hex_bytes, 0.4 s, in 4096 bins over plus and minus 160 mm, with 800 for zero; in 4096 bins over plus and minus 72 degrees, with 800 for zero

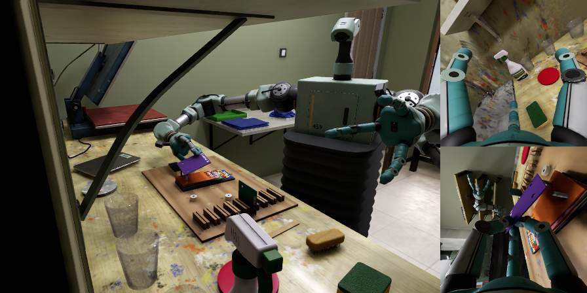R -85 346 921, 62 13 -78, 17 94 30, 0, tips 0 -9 146, 6 5 146, -6 4 146. L 278 158 513, -88 8 -47, -45 16 88, 142, tips 0 82 147, 71 -41 147, -71 -41 147. Base. Camera 445, 0 32 95, 100 1 0

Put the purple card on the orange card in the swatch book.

8298567FE82B7F07E7FFF8008008008008008007F180280E800800800800800800000800800800800800800800800800800800800
